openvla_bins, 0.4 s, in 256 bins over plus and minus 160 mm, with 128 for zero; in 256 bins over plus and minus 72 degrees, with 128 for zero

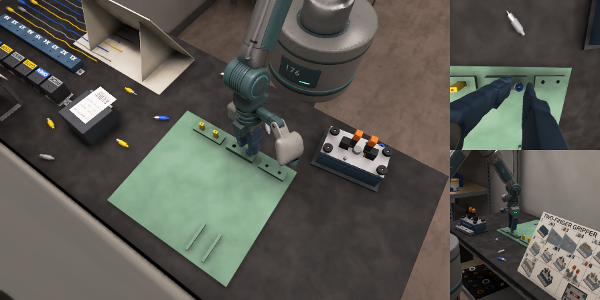R 75 -4 856, 12 59 80, 65 56 -51, 24. Base. Camera 810, -1 -49 -87

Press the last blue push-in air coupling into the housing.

129 131 131 128 127 128 69 128 128 128
